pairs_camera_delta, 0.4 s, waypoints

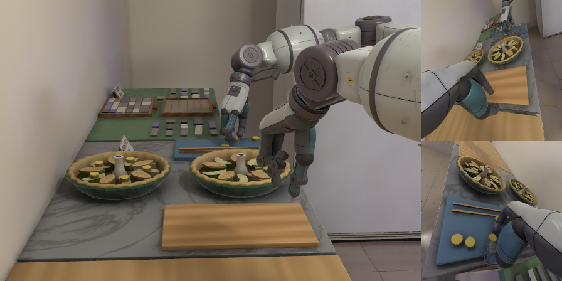R 74 -2 1636, 1 95 31, -48 28 -83, 17, tips 24 32 133, 25 85 135, 9 54 93. L 132 73 977, 0 95 31, 54 26 -80, 14, tips 21 -34 153, 23 -83 155, 8 -54 93. Camera 513, 0 -95 -30

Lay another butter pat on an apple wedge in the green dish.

R: position x=+1 y=+9 z=+2 rotation rx=+0.2 ry=+0.4 rz=+0.3 grip=+1 thumb thumb_x=+0 thumb_y=+0 thumb_z=+0 index index_x=+0 index_y=+1 index_z=+0 middle middle_x=+0 middle_y=+0 middle_z=+0 | L: position x=+0 y=+0 z=+1 rotation rx=-0.2 ry=+0.0 rz=-0.3 grip=+1 thumb thumb_x=+0 thumb_y=+0 thumb_z=+0 index index_x=+0 index_y=+0 index_z=+0 middle middle_x=+0 middle_y=+0 middle_z=+0
